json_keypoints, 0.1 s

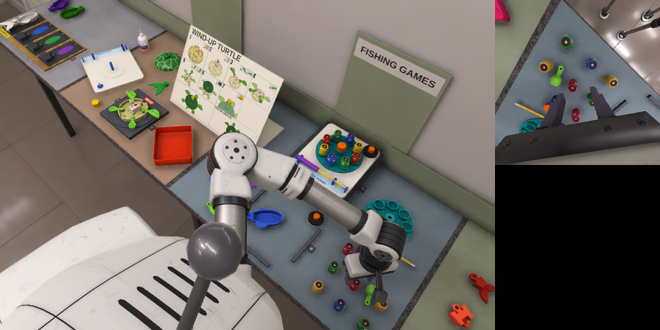R 620 -47 107, 0 1 -100, -84 55 0, 47. Base. Camera 182 -81 1036, 41 42 -81, 73 -68 1
{"arm": {"points": [619.8, -48.1, 226.8, 647.7, -65.7, 106.6, 591.5, -28.9, 106.9]}, "base": [0.0, 0.0, 0.000]}

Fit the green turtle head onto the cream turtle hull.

{"arm": {"points": [619.5, -47.8, 226.6, 647.4, -65.5, 106.4, 591.3, -28.7, 106.7]}, "base": [0.7, -14.4, 0.000]}
